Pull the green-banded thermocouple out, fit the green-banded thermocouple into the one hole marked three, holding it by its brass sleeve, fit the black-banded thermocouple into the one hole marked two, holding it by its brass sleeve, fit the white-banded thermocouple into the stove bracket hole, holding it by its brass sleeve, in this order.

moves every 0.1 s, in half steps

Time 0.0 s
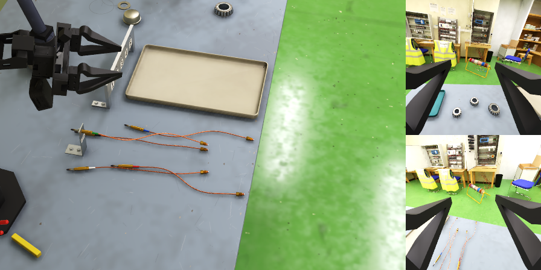C547 R465693471598518509510499400066 L504723676596500472472496404066

R498486500499500496489 L500492500500500498500
R493500505502500498500
R486524515504498501500
R480560524511490516500
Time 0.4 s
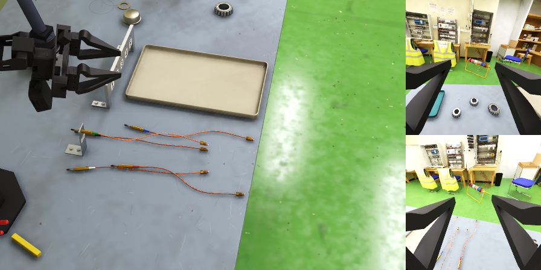C547 R465695472598519509510501400055 L504723676596500471471496404066

R476592533519482537500
R476602535528474554500
R477590531536472560500
R479580530538468564500
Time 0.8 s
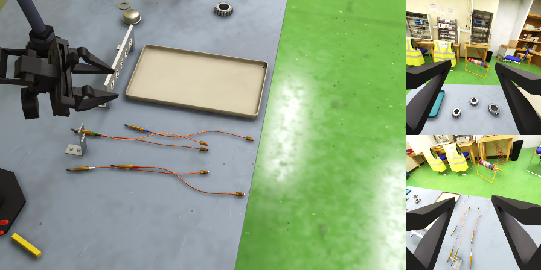C547 R460713477585545526520518404055 L504723676596500471471496404066

R479566530540468564500
R481562530538466564500
R481562528538466564500
R482562526538468564500
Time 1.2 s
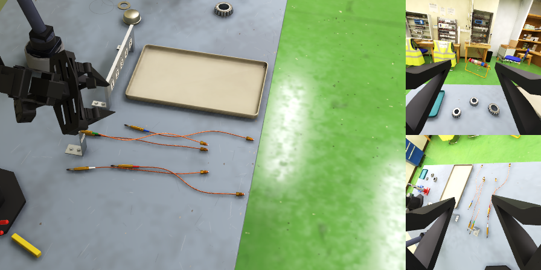C547 R457725481561564548523543413055 L504723676596500471471496404066

R482562524539468566500
R482562524537468566500
R482564526537466566500
R481568528535466567500
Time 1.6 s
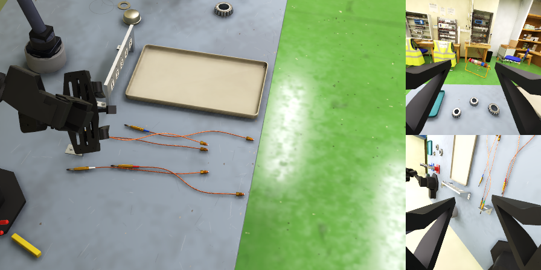C547 R453737485523569569515567428055 L504723676596500471471496404066

R481576530534466565500
R476586537534468563500
R472598546534470561500
R474592546525478548500
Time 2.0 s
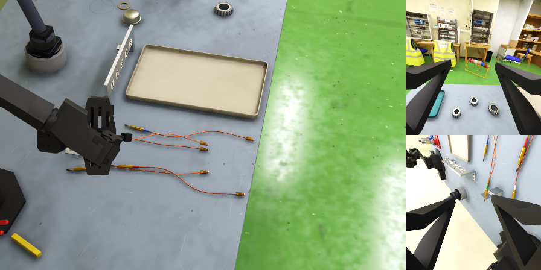C547 R449753490482554582495583444055 L504723676596500471471496404066

R477578543516486530500
R486552533
hold
R498510513
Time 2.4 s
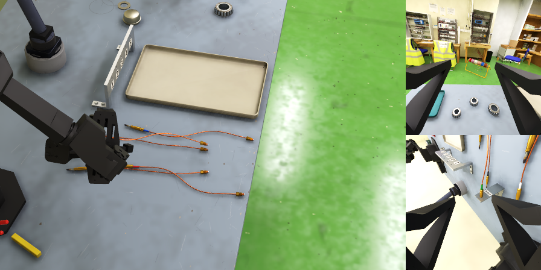C547 R446762494474549583490584447055 L504723676596500471471496404066

hold
R499496506502500500469
R494502511502500498500
R488514521
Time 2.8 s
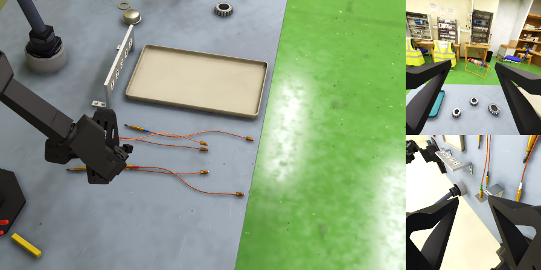C547 R446763495474549584489584448044 L504723676596500471471496404066

R479526530501502496500
R472536536
R470538538
R476534537502502498500
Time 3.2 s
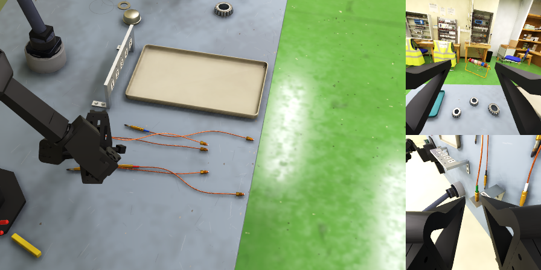C547 R442768499475549584490585448024 L504723676596500471471496404066

R482526536
R486522535
R491514528
R495508519
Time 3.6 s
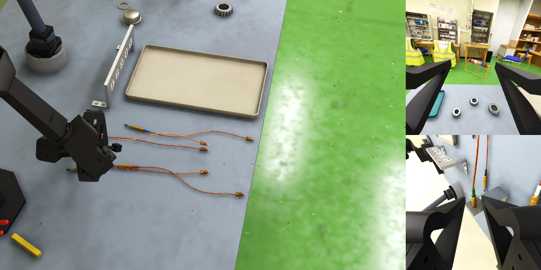C547 R439772504476548584490585448024 L504723676596500471471496404066

hold
hold
R499496506502500498476
hold
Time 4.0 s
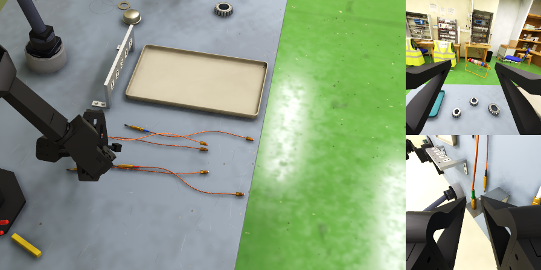C547 R439773505477548584489585448017 L504723676596500471471496404066

hold
R501496504
hold
hold
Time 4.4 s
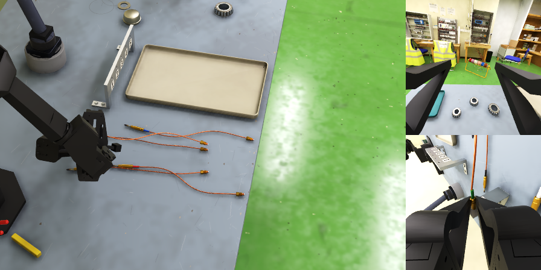C547 R439773505477548584490585448007 L504723676596500471471496404066

hold
R512492498506504497500
R525490491507508493500
R539484489500510490500
R548480487492512487500
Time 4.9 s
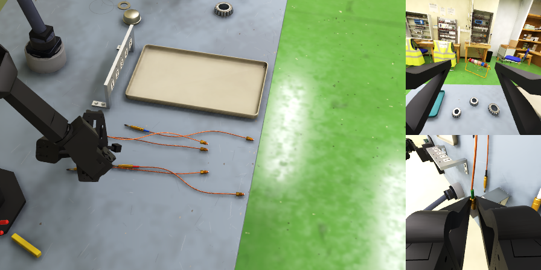C547 R439773505477547585490586449007 L504723676596500471471496404066

R552480486494512489500
R548484487500510490500
R529488493507504493500
R518490497
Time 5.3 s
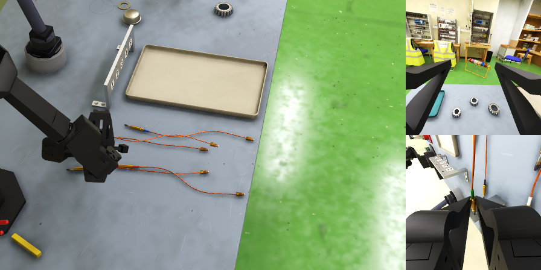C547 R444773503481550585490585448007 L504723676596500471471496404066

hold
R512490498
hold
hold
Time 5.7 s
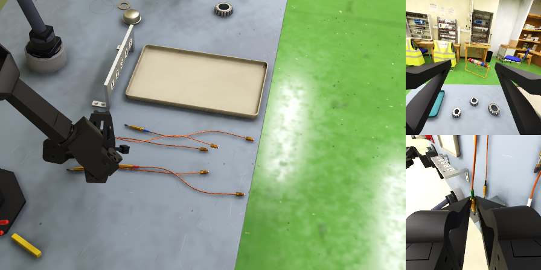C547 R445773503481549585490585449007 L504723676596500471471496404066

R518492501502496500500
R527494505500492502500
R548496516
R563494533
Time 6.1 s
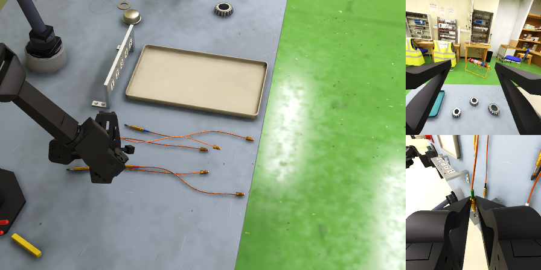C547 R448773503479549585490585449007 L504723676596500471471496404066

R577492565
R581490597502500498500
R580488621
R572486637
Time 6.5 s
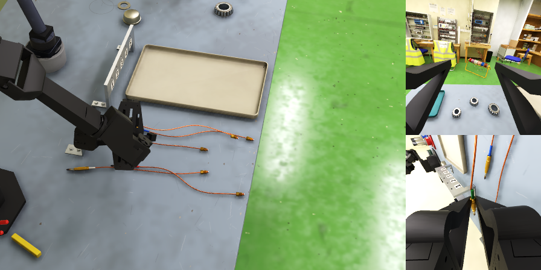C547 R457773513478549584490585448007 L504723676596500471471496404066

R568486644504500497500
R560486648
R553484651
R547482654
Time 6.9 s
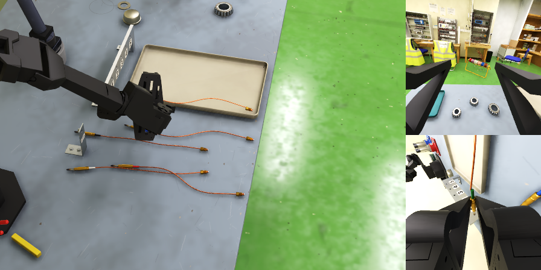C547 R468774537477549584490585448007 L504723676596500471471496404066

R537482654504502497500
R524480648
R502472622
R484466590505500495500
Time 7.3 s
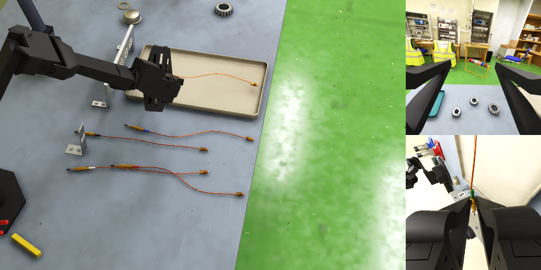C547 R471774559478550584489584447007 L504723676596500471471496404066

R476466555
R478472533505500493500
R483472515
hold
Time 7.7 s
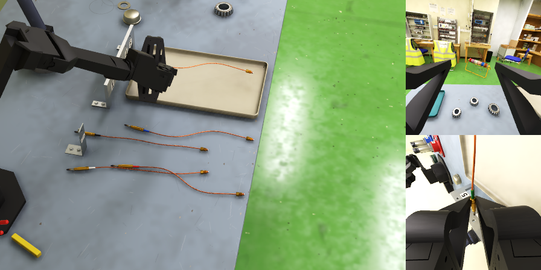C547 R467774565477550584489584447007 L504723676596500471471496404066

hold
hold
R501464508
hold
